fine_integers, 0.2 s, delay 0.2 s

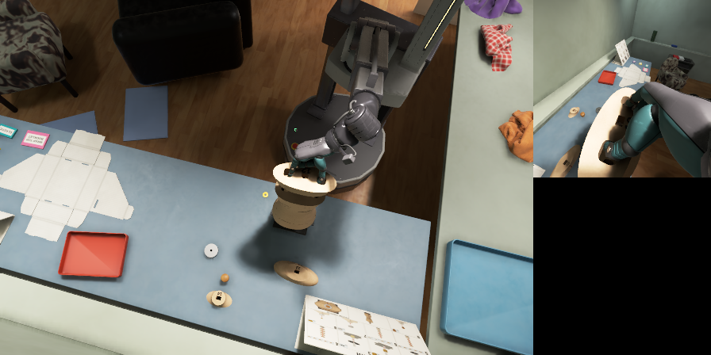R 698 60 1229, 45 15 -88, 29 -96 -2, 39, tips 16 5 123, 15 85 123, 7 33 70, -8 29 64, -17 31 57. Base. Camera 1051 150 2178, -29 -18 -94, -52 86 0
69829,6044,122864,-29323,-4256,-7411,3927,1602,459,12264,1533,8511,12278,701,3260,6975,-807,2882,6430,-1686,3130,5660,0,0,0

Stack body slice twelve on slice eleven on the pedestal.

69805,6002,120611,-29326,-4251,-7409,2418,1890,3970,11653,1755,5621,12066,706,3226,7038,-856,2893,6258,-1622,3113,5776,-4,7,0
